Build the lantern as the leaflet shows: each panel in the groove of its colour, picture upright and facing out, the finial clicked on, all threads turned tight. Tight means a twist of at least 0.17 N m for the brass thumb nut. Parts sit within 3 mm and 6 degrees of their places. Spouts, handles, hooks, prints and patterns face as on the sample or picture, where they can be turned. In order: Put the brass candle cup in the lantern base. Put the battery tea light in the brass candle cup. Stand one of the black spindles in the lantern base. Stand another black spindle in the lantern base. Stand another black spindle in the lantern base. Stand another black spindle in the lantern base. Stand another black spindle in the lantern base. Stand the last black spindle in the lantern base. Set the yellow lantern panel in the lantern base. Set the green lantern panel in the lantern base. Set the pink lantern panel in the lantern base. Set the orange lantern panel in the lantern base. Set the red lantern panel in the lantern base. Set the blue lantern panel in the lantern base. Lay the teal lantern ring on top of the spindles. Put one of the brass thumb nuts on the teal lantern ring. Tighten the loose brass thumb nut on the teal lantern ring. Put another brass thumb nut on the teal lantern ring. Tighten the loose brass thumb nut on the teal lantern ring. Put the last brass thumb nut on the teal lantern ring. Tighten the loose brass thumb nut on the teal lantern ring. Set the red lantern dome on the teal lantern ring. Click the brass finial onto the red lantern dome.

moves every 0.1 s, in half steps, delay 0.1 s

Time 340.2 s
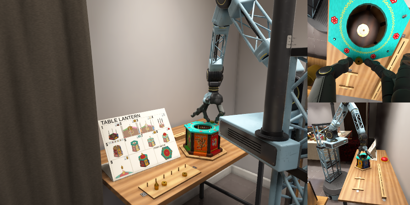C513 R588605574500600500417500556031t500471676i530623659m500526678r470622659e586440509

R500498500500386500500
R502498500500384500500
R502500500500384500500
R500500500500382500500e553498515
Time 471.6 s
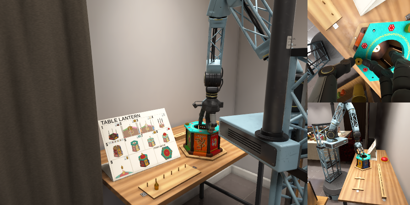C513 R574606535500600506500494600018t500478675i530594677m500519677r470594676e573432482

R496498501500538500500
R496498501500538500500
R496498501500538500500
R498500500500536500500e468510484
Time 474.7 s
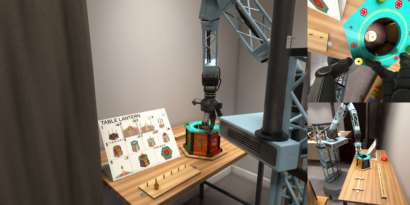C513 R574605535503600505559494581035t500471676i530619662m500529678r470619662e561436474

R494456515500512500500i500502498m500499500
R483452536500518500500m500499500r500503497e486502468
R472460563500522502500e465518489
R459478587500526502500e447538519
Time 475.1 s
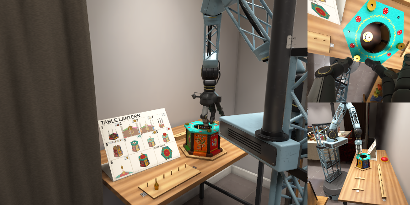C513 R572596539503600505565494576035t500470676i530624658m500529678r470622659e562434467

R452500605500526502500r500504497e438554544
R452512609500524502500
R450518606500522502500r500502498
R447520602500522502500
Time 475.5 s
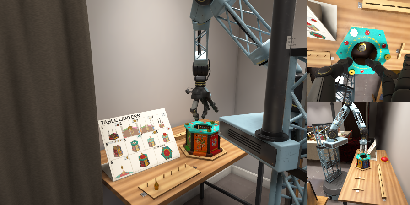C513 R563594558503600503577495564035t500470676i530624657m500528678r470624658e550443474

R439522599500522502500e444572555
R430524592502522502500e447574550
R421524585502524502500e450574542
R412524575501524504500e455572537
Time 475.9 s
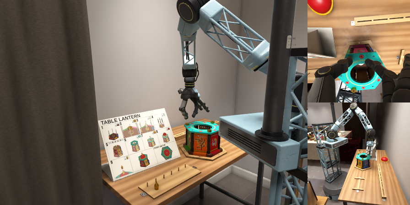C513 R551598577503600502586496551035t500470676i530624657m500528678r470625657e539458485

R405522566501524504500
R398522555502524502500
R394522543500524502500
R387522532499524504500
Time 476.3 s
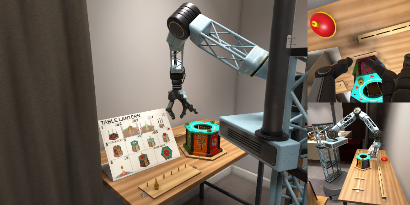C513 R532603591503600501593497535035t500470676i530624657m500528678r470625657e530473491

R386522522501522504500e465562504
R385520513502522502500e464564497
R384522509502522502500e466564498
R384524509499522504500e471564504
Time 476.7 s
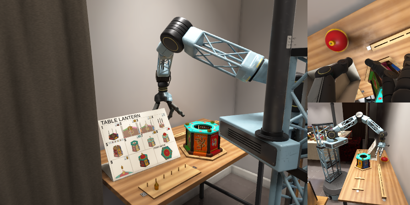C513 R510607596502600501598498520035t500470676i530624657m500528678r470625657e522486493

R392532508499522504500
R402538506500522502500
R427542505500518502500
R461540503500514502500
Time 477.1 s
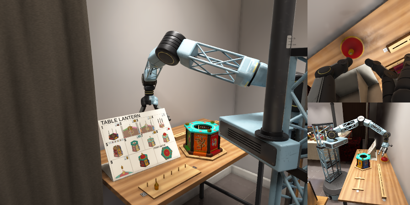C513 R488613597502600500600498504035t500470676i530624657m500528678r470625657e517500495

R488530502
R500514500502504502500
hold
R502498500
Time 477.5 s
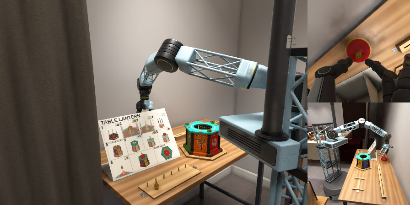C513 R482620597501600500600499497035t500470676i530624657m500528678r470625657e516506496

hold
hold
hold
hold
R500514500500498502500
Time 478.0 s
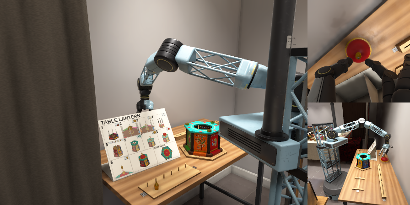C513 R483619597501600500600499497035t500470676i530624657m500528678r470625657e516506496

R500528498
R500540498
R500540500t500501500m500498500
R500536500t500505500m500495500e495526505
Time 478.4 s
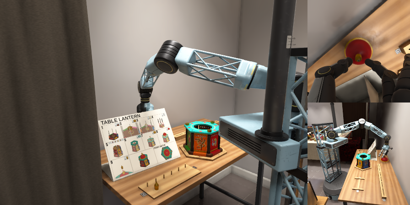C513 R482625597500600500600500498035t500470676i530624657m500528678r470625657e516508497

R500530500t500508500m500491500e496522503
R500518498t500511500m500489500e496514501
R500506500500500502500t500501500m500497499e500504502
Rt500506498i500496503m500490496r500496503
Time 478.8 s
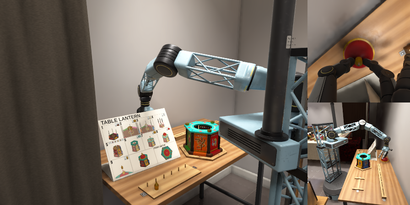C513 R482630597500600500600500498019t500477676i530624657m500520678r470625657e515512498

Rt500511496i500493506m500483493r500493506
Rt500515494i500493506m500478491r500493506
Ri500492506r500492506
Rt500514495i500492506r500492506
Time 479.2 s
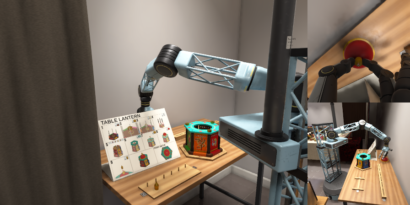C513 R482631597499600500600501498016t500478675i530618662m500518677r470618662e515512498

Ri500492506r500492506
Ri500492505r500492505
Ri500492505r500492505
Ri500492505r500492505
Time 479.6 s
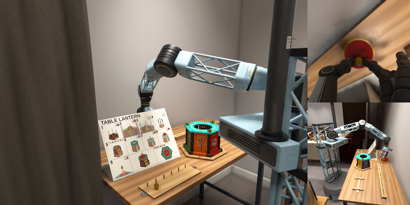C513 R482631597499600500600501498016t500479675i530608669m500518677r470608669e515512498

Ri500492505r500492505
Ri500493504r500493504
R502496500
hold
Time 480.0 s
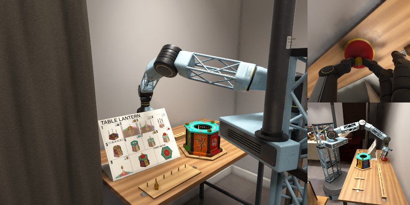C513 R482631597499600500600501498016t500479675i530600675m500518677r470600674e515512498

hold
Ri500499500r500498501
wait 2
R500484500i500497501
R500472500
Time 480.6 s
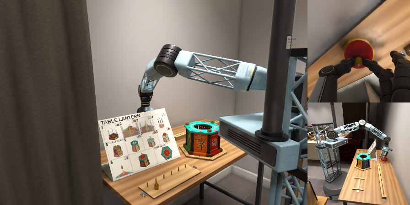C513 R482630597499600500600501498016t500479675i530597675m500518677r470597676e515512498

R500458498
R502450498
R506430499
R512408500
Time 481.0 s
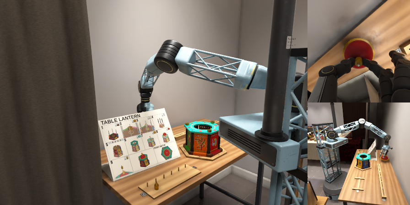C513 R482622597499600500600501498016t500479675i530595676m500518677r470597676e516507497

R528396500e513436479
R547398498e515434478
R569412495
R588426493498500498500
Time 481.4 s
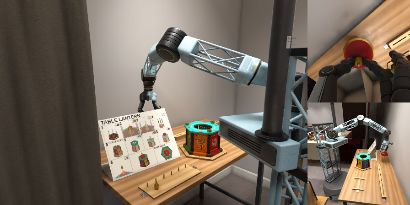C513 R489603597499600500600501498016t500479675i530595676m500518677r470597676e518495493

R604444491
R610460490e526442487
R613468484e524446485
R611468480
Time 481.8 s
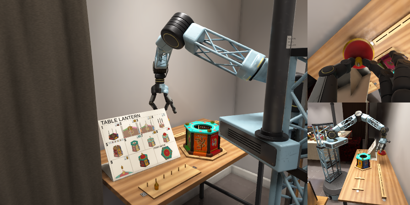C513 R509593595499600500600501498016t500479675i530595676m500518677r470597676e524481490

R609468472501500496500
R607468465
R603468455
R601466449e533442466
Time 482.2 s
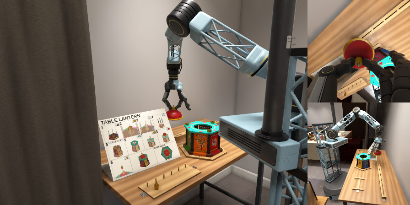C513 R531586589500600500600500498016t500479675i530595676m500518677r470597676e530469485

R596468442498500498500e531446462
R593468435e534444458
R588468429e536442452
R584470424
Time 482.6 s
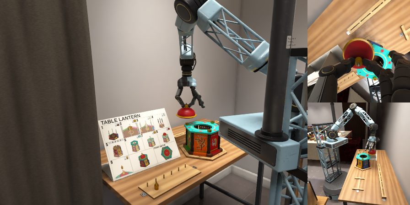C513 R550580577500600500600500498016t500479675i530595676m500518677r470597676e537456478

R580482424
R574498427499500496500
R560526443
R539546461
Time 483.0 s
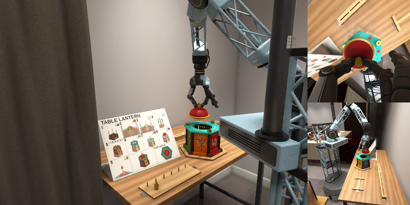C513 R566578563501600500600499498016t500479675i530595676m500518677r470597676e546445469

R521552480
R509542495
R502524498
hold
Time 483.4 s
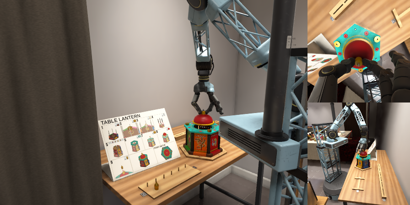C513 R570588559502600499600498498016t500479675i530595676m500518677r470597676e546446472

hold
hold
hold
hold
hold
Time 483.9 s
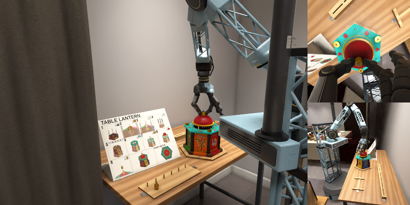C513 R570588559502600499600498498016t500479675i530595676m500518677r470597676e545447472

R500504500e494506501
R500510502e491510505
R500514502
R500510500
R500506500t500514494m500480492r500499500
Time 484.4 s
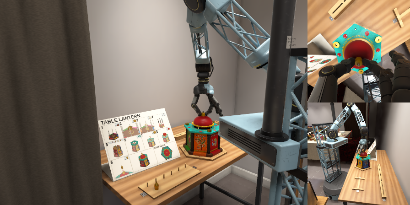C513 R570590559502600499600498498016t500479675i530595676m500518677r470597676e544448473

hold
hold
Rr500498500
hold
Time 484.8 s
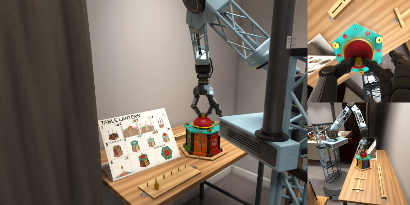C513 R570591559502600499600498498016t500479675i530595676m500518677r470596676e544448474

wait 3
R500502498
R500506498
R500508500
R500508500
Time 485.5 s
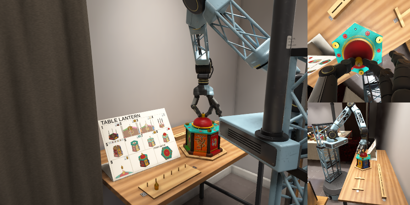C513 R570592559502600499600498498016t500479675i530595676m500518677r470594676e544449474

R500508500
R500510500
R500498500
hold
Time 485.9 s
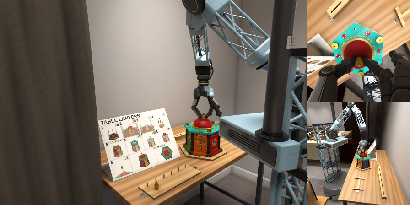C513 R570593559502600499600498498015t500480674i530595676m500519677r470594676e543449475

hold
hold
hold
hold
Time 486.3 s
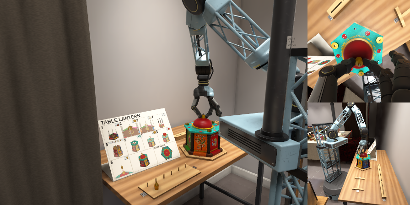C513 R570593559502600499600498498015t500480674i530595676m500519678r470594676e543449475

R500488500
R498480502
hold
R500494500
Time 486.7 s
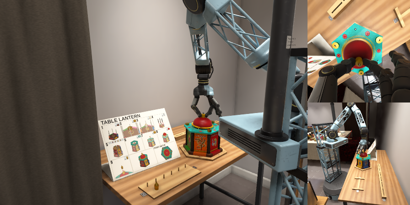C513 R570591559502600499600498498015t500480674i530595676m500519678r470594676e544448474

hold
hold
hold
hold
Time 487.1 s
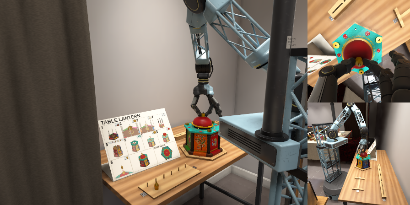C513 R569591559502600499600498498015t500480674i530595676m500519678r470594676e544448473

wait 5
R504500499
R508502499
hold
hold
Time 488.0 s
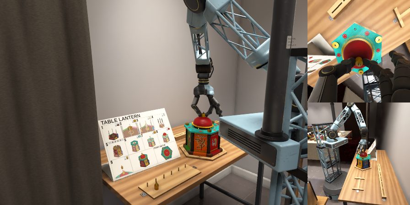C513 R570591559502600499600498498015t500480674i530595676m500519678r470594676e544448474

hold
hold
R500500500t500512496m500478491
R500502498
R500504498
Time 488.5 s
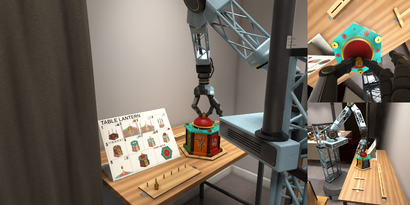C513 R570591559502600499600498498015t500480674i530595676m500519678r470594676e545448474

R502506498
R502508500
R500510500
R500510500
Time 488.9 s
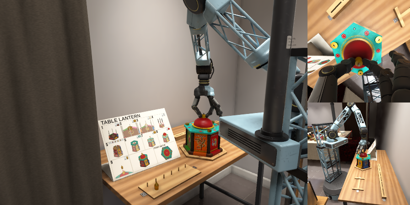C513 R571593559502600499600498498015t500479675i530595676m500518677r470594676e544448475

R500508500
R500498500
R502496498
hold
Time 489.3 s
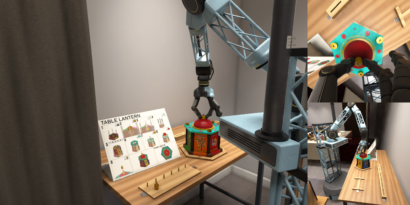C513 R570594559502600499600498498015t500479675i530595676m500518677r470594676e544449475

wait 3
Rm500481492
R502502500t500506498m500491497
Rt500499500m500499500
Rm500501500
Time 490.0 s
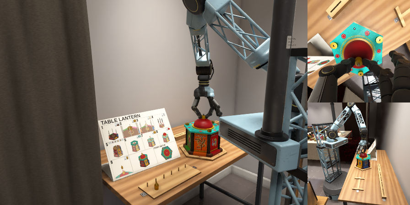C513 R570594559502600499600498498016t500479675i530595676m500518677r470594676e544449475

hold
Rt500500499m500501500
Rt500499500i500502499m500502500r500502499
Rt500495500i500505497m500506500r500506498
Rt500494500i500516491m500507500r500518491
Rt500493500i500520488r500520489
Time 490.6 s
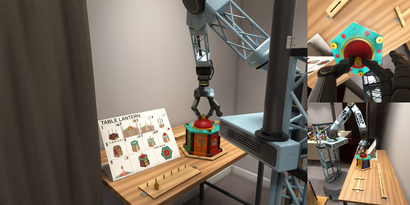C513 R571594559502600499600498498022t500475675i530596675m500521678r470596675e544449476

Rt500497500i500519488r500518488
R500492500i500515489r500514490
R500474500t500501500r500510492
R500458500i500506495
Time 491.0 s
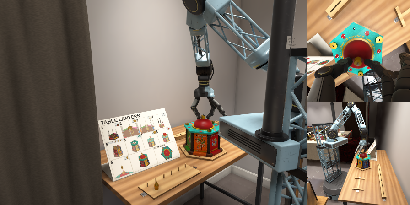C513 R571594559502600499600498498033t500470675i530618662m500526678r470618663e544449475

R502452500i500504497r500503497
R497458494500496500500m500501500r500502498
R488470484500490500500
R474488464500484500500
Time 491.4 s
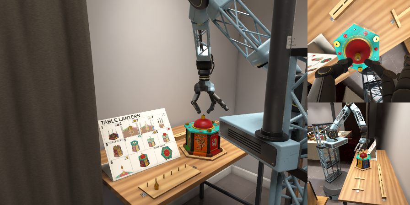C513 R570585559502600500600498499033t500470675i530625657m500527678r470624658e547444470

R459506444500480500500e504486454
R447524429498476500500e500490450
R440536418500474500500e498492449
R436542415500474502500e498494451
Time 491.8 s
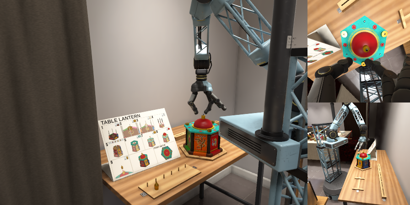C513 R563585549502600500599498512033t500470675i530625657m500527678r470624657e549441462

R435542411500474502500
R435544411498474502500
R437544413498474500500
R436544415500476500500
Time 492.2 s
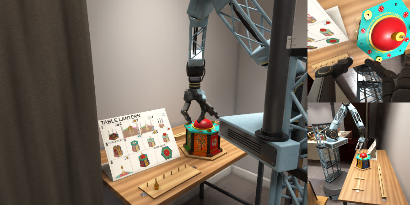C513 R550594531501600500595499530033t500470675i530625657m500527678r470624657e548440452

R437544413500476502500
R437544413500474502500e488508464
R436544415498474502500e484512464
R435544413498474502500e481516463
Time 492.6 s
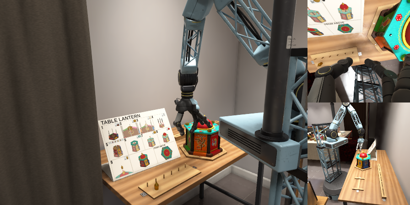C513 R538603514501600500589499546033t500470675i530625657m500527678r470624657e546442444

R435542413500474502500
R437542413500474502500
R436544415500476502500
R437544413498476502500
